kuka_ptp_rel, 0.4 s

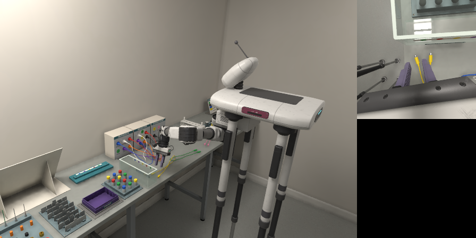R joints -91 107 103 132 99 84 40, 540 240 95, -5 33 -94, 99 15 0, 29. Torso joints 674. Base. Camera -394 1360 966, 54 -76 -35, -80 -60 6

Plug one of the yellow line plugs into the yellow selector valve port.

PTP_REL {A1 10.64, A2 -1.14, A3 10.56, A4 -0.26, A5 9.61, A6 6.22, A7 -14.09}
